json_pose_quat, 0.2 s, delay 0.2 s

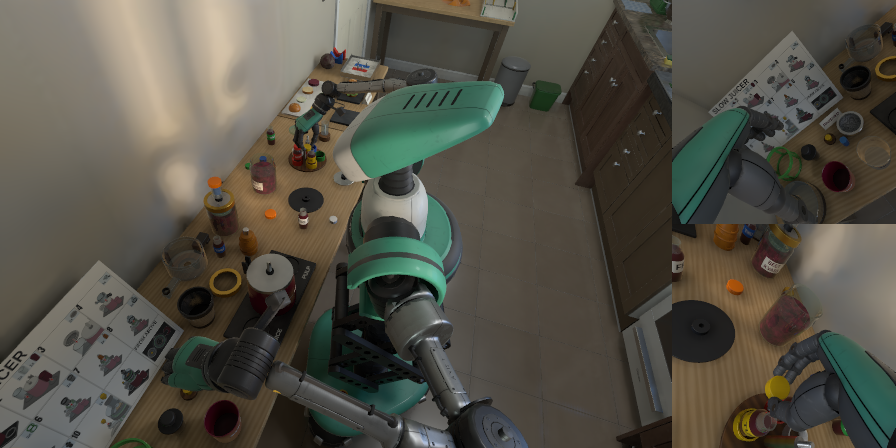R 289 -546 133, 0 1 -100, 84 55 0, 22, tips 15 28 124, 23 66 125, 6 65 125, -10 42 56, -22 42 51. L 345 391 355, 0 0 -100, -94 34 0, 96, tips 15 12 123, 21 -106 124, 4 -106 125, -13 -107 122, -28 -104 102. Base. Camera 165 607 996, 0 -66 -75, -100 -5 6
{"right": {"position": [0.289, -0.546, 0.133], "rotation": [0.004, -0.475, -0.880, -0.004], "gripper": 0.022, "thumb": [0.015, 0.028, 0.124], "index": [0.023, 0.066, 0.125], "middle": [0.006, 0.065, 0.125], "ring": [-0.010, 0.042, 0.056], "little": [-0.022, 0.042, 0.051]}, "left": {"position": [0.345, 0.391, 0.355], "rotation": [0.001, 0.575, -0.818, 0.001], "gripper": 0.096, "thumb": [0.015, 0.012, 0.123], "index": [0.021, -0.106, 0.124], "middle": [0.004, -0.106, 0.125], "ring": [-0.013, -0.107, 0.122], "little": [-0.028, -0.104, 0.102]}, "base": [0.000, 0.000, 0.000]}

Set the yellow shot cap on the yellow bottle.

{"right": {"position": [0.273, -0.581, 0.118], "rotation": [0.004, -0.425, -0.905, 0.003], "gripper": 0.008, "thumb": [0.015, 0.038, 0.122], "index": [0.023, 0.061, 0.124], "middle": [0.006, 0.060, 0.124], "ring": [-0.011, 0.042, 0.056], "little": [-0.021, 0.041, 0.052]}, "left": {"rotation": [0.000, 0.575, -0.818, 0.001], "middle": [0.004, -0.106, 0.126]}}
